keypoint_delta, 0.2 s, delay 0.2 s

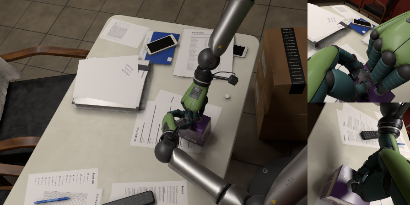R 11 1112 665, 2 100 -2, -59 0 -81, 0, tips 16 38 123, 17 54 125, 6 44 70, -10 40 62, -21 40 56. L -32 1135 671, 63 63 46, 59 -1 -81, 13, tips 20 -30 124, 24 -58 125, 6 -58 124, -10 -43 56, -22 -42 51. Camera 1998, -11 83 55, 99 14 0

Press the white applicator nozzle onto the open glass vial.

R470469520531496471518496471t501509497i501490497m500500496r500501496l500500498 L501509500494500508510500486t499473489i497513495m499512495r500500500l501501500
